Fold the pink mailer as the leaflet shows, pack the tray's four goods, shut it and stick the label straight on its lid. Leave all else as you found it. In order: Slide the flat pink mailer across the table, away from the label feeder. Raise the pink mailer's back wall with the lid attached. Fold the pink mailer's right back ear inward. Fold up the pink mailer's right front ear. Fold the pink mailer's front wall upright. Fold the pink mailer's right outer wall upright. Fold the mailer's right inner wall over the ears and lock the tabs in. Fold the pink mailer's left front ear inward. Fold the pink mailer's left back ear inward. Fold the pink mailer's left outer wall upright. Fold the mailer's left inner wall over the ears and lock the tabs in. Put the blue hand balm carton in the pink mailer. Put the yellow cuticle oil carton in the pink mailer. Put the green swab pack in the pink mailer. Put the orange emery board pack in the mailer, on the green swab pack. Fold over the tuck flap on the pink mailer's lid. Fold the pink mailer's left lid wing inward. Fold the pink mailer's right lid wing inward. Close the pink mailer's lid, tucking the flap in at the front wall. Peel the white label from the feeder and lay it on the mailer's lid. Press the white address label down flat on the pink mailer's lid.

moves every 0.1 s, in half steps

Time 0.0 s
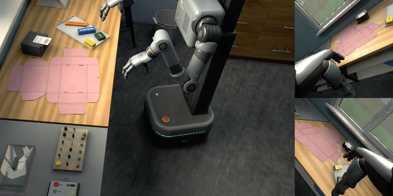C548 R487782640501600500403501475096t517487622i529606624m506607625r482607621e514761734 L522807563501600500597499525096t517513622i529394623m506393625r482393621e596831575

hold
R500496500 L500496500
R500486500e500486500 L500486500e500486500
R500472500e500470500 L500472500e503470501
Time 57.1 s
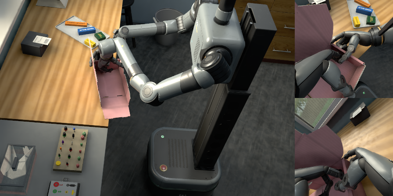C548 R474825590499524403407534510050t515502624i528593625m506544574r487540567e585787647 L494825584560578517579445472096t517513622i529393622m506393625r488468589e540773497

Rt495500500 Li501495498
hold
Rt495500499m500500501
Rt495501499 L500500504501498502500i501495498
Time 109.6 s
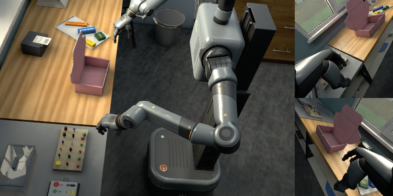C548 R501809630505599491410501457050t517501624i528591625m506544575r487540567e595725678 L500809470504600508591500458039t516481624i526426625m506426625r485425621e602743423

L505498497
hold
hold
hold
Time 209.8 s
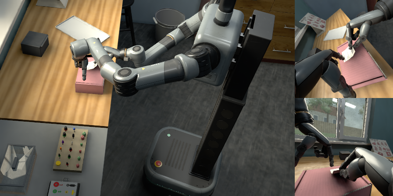C548 R472814581433568472431456558000t516539623i524550625m506544569r487541561e590787637 L457813560504598482520482404071t517513622i529395624m506456575r487460566e510737476

R504522498 L506514526
R502514499 L506512526e493502521
L505510529
L504512516
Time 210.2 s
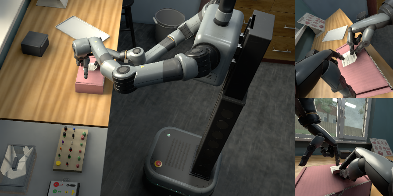C548 R472817581433568472431456558000t516539623i524550625m506544569r487541561e590788636 L458816565504598482520482404071t517513622i529395624m506456575r487460566e509739480

L504518503
L500518496
L501514497
L502512499
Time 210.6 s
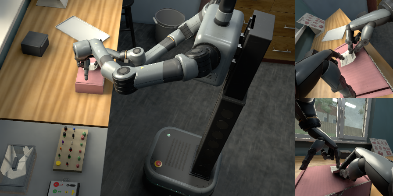C548 R472816581433568472431456558000t516539623i524550625m506544569r487541561e590788636 L458818565504599483520483404071t517513622i529394623m506456575r487460566e509740481

hold
hold
L499510498
hold
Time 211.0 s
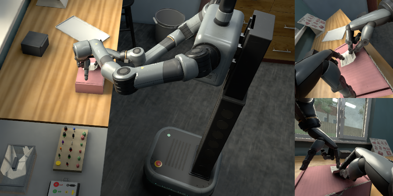C548 R472816581433568472431456557000t516539623i524550625m506544569r487541561e590788636 L458818565504599484520484403071t517513622i529395624m506456575r487460566e509740481

hold
hold
R498502501 L501510497496500500500
R496502502
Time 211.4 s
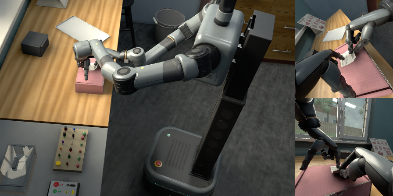C548 R472816581433568472431456557000t516539623i524550625m506544569r487541561e590788636 L458818565503599484520484403071t517513622i529395624m506456575r487460566e509740480

Li500501500
Li500503500
Li499504501
Li499505501
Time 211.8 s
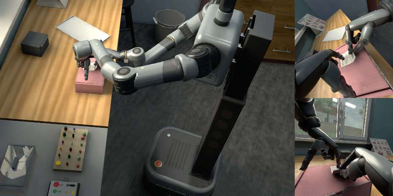C548 R472816581433568472431456557000t516539623i524550625m506544569r487541561e590788636 L458818565503599484520484403071t517513622i529395623m506456575r487460566e509740480

Rt500501500i500501500 Li499507502
Rt500501500 Li499509502
Rt500501500 Li499510503
L500510496i499511503
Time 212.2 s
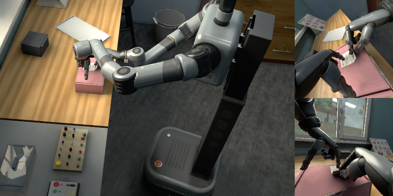C548 R472816581433568472431456558000t516538624i524549624m506544569r487541561e590788636 L458818566503599484520484403070t517513622i529397624m506456575r487460566e509740481

Li499513503
hold
hold
Li499510502
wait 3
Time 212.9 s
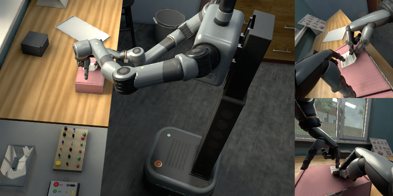C548 R472816581433568472431456558000t516537624i524549624m506544569r487541561e590788636 L458818566503599484520484403067t517513622i528402625m506456575r487460566e509740481

hold
hold
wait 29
Rt501500500
Rt500501500
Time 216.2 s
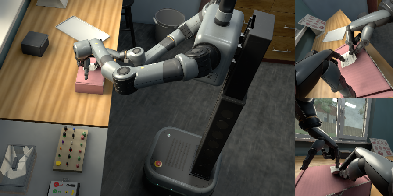C548 R472816581433568472431456558000t516537624i524549624m506544569r487541561e590788636 L458818566503599484520484403067t517513622i528402625m506456575r487460566e509740481

Rt500501500i500502501
Rt500501500i500502501
hold
hold
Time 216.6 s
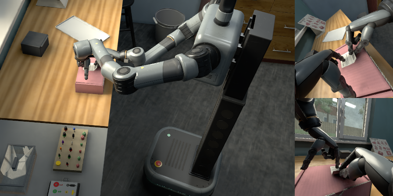C548 R472816581433568472431456558000t516537624i524551625m506544569r487541561e590788636 L458818566503599484520484403067t517513622i528402625m506456575r487460566e509740481

Ri500501501
hold
Ri500501501
hold
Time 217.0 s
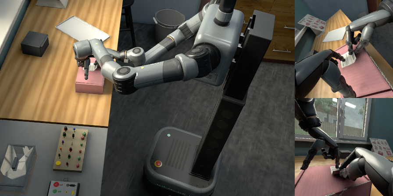C548 R472816581433568472431456558000t516537624i524551625m506544569r487541561e590788636 L458818566503599484520484403067t517513622i528402625m506456575r487460566e509740481

hold
hold
Ri500501500
Ri501506501
R500502500i501507501
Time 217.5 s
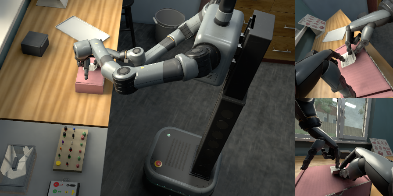C548 R472816581433568472431456558000t516537624i524556626m506544569r487541561e590788636 L458818566503599484520484403067t517513622i528402625m506456575r487460566e509740481

Ri501507501
Ri501508501
R500500500i501510501
Ri501510501
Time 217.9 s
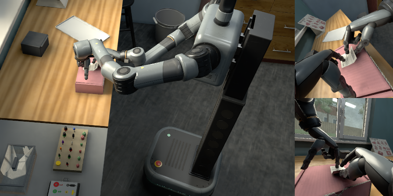C548 R472816581433568472431456558001t516537624i525567627m506544569r487541561e590788636 L458818566503599484520484403067t517513622i528402625m506456575r487460566e509740481

Ri501511501
Ri501509501
Ri501506500
hold
hold
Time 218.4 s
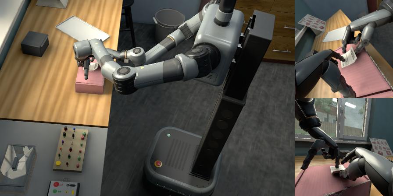C548 R472816581433568472431456558007t516537624i526577627m506544569r487541561e590788636 L458818566503599484520484403067t517513622i528402625m506456575r487460566e509740481

hold
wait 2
R500502500
R502502499
hold
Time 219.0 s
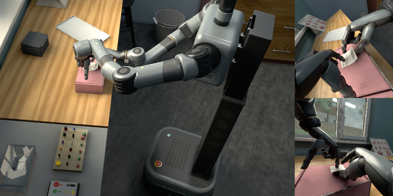C548 R473817581433568472431456558007t516537624i526577627m506544569r487541561e591788637 L458818566503599484520484403067t517513622i528402625m506456575r487460566e509740481

R502500499
R503500501
R504500500
hold
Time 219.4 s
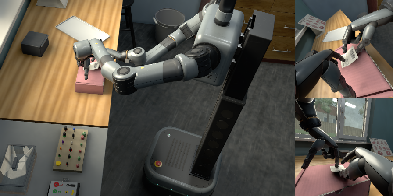C548 R473817581433568472431456558006t516538624i526577627m506544569r487541561e591788637 L458818566503599485520484403067t517513622i528403626m506456575r487460566e509740481

R504500500
R504500500
R504500500
Rt500499500
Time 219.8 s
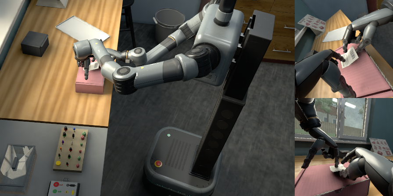C548 R474817581433568472431456558006t516538624i526577627m506544569r487541561e592788637 L458818566503599485520484403067t517513622i528404626m506456575r487460566e509740481

hold
hold
R502502499i500501499
R502502499i501504499
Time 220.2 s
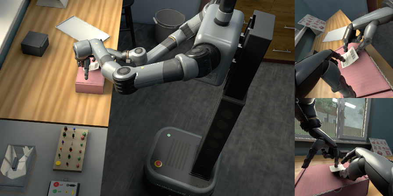C548 R475816581433568472431456558007t516537624i526577627m506544569r487541561e592788637 L458818566503599484520484403067t517513622i528404626m506456575r487460566e509740481

R502502499
R503502501i500503499
Ri500501499
Ri500500499
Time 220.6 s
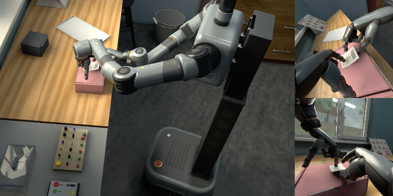C548 R475817581433568472431456558009t516537624i527581626m506544569r487541561e593788637 L458818566503599484520484403066t517513622i528404626m506456575r487460566e509740481

R497500499 Li499506501
Ri500500499
hold
hold
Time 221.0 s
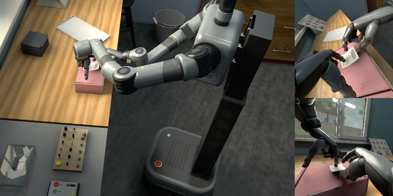C548 R475816581433568472431456558009t516537624i527581625m506544569r487541561e593788637 L458818566503599484520484403067t517513622i528404626m506456575r487460566e509740481

hold
hold
Li499505501
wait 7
Li499504501
hold
hold
hold
Li499503500
hold
Li500502500
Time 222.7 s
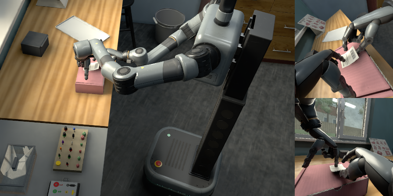C548 R475816581433568472431456558009t516537624i527581625m506544569r487541561e593788637 L458818566503599484520484403067t517513622i528403626m506456575r487460566e509740481

hold
hold
hold
Li499503501
hold
Li499504501
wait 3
Li499503500
hold
hold
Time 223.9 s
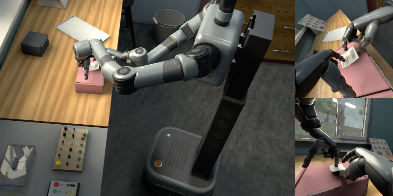C548 R475816581433568472431456558009t516537624i527581625m506544569r487541561e593788637 L458818566503599484520484403067t517513622i528403625m506456575r487460566e509740481

R507498501t500493500i499490500m500500506r500499505
R518496500t501480499i499494500e512498510
R523496497t501476499i500502500m500500505r500500505e513498509 Li499504501
R523494497t501476499i501512500r500500502e517500507
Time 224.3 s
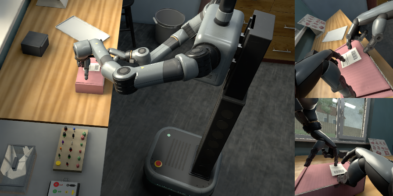C548 R479815580433568472431456558027t517517624i526578625m506544575r487540566e595788639 L458818566503599484520484403067t517513622i528403625m506456575r487460566e509740481

R524488517t500480500i501516500e523496520 Li499505501
R525480537t500481500i502517500e528488533
R527476540t500482499i501516500e532484537 Li499506501
R528478537t500486498i501513499e533482535 L499510494
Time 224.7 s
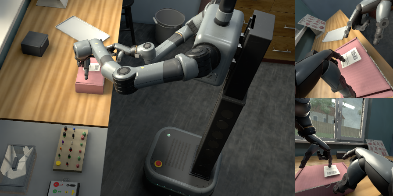C548 R486811587433568472431456558063t517492623i529601625m506544575r487540567e601786645 L458818566503599484520484403067t517513622i528404626m506456575r487460566e509740481

R528478537e534482532 L499496494
R528476537e534480532 L501482493i499506501
R530476537e534478532 L528478497i500500501
R532476537e534474532 L556488501i501489498
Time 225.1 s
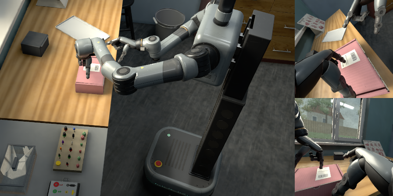C548 R492806596433568471431456558070t516488622i529605624m506544575r487540567e608782652 L462815565504598483520482404065t517513622i528406627m506456575r487460566e509738479

R532474537e535472529 L543516501i501488497
R531476538e537470528 L512534501i501491497
R526478538e537468528 L497530499
R527482536e533468526 L497510499
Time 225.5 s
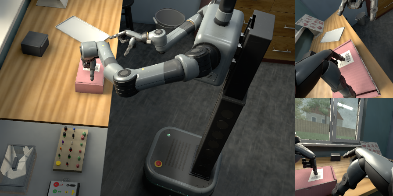C548 R499800604433568472431456558070t516487622i529605624m506544575r487540567e616775659 L466818565503599483520483404069t517513622i529398625m506456575r487460566e510739477

R515488521e520480517 L498494496i500495498
R504496507 L502476499i500495498
L528476502
L555490499i500496499
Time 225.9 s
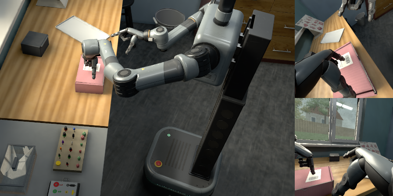C548 R500799606433568472431456558070t516487622i529605624m506544575r487540567e619772661 L469815565504598482520482404069t517513622i529397625m506456575r487460566e510738475

L544516498i500497499
L511536499
L496532502
L496508502
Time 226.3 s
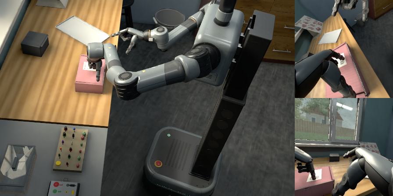C548 R500799606433568472431456558070t516487622i529605624m506544575r487540567e619772661 L473819565503599484520483403071t517513622i529395624m506456575r487460566e511740473

L499488503
L499466503e496476500
L507450470
L519448427
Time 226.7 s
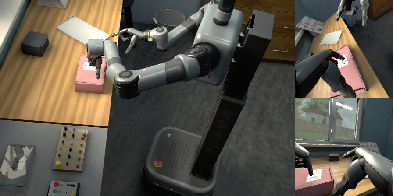C548 R500799606433568471431456558070t516487622i529605624m506544575r487540567e619772661 L474811561503598482520482404071t517513622i529394624m506456575r487460566e512735471

L524446414
L522442419
L519446430
L517454440
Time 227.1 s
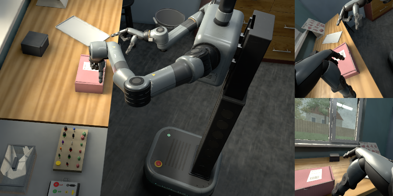C548 R500799606433568472431456558070t516487622i529605624m506544575r487540567e619772661 L478799544503598483520483404071t517513622i529395624m506456575r487460566e520726455

L512468458
L506482477
hold
hold
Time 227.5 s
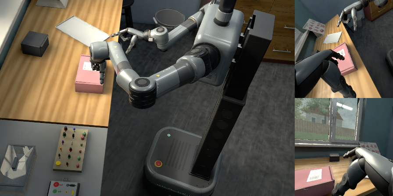C548 R500799606433568472431456558070t516487622i529605624m506544575r487540567e619772661 L480796540504598483520482404071t517513622i529395624m506456575r487460566e524722450

hold
hold
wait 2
R502500499
L502500499
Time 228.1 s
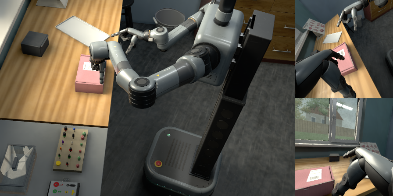C548 R500799606433568472431456558070t516487622i529605624m506544575r487540567e619772661 L479796540504598483520482404071t517513622i529395624m506456575r487460566e524722450

hold
hold
hold
hold
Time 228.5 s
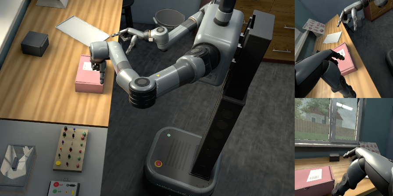C548 R500799606433568472431456558070t516487622i529605624m506544575r487540567e619772661 L480796540504598483520482404071t517513622i529395624m506456575r487460566e524722450

hold
hold
hold
hold
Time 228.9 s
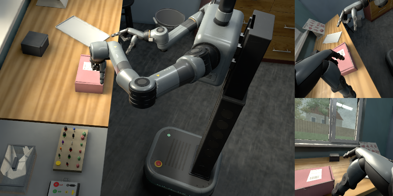C548 R500799606433568472431456558070t516487622i529605624m506544575r487540567e619772661 L480796540504598483520482404071t517513622i529395624m506456575r487460566e524722450

hold
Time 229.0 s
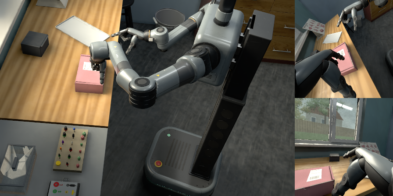C548 R500799606433568472431456558070t516487622i529605624m506544575r487540567e619772661 L480796540504598483520482404071t517513622i529395624m506456575r487460566e524722450

hold
hold
hold
hold
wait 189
done
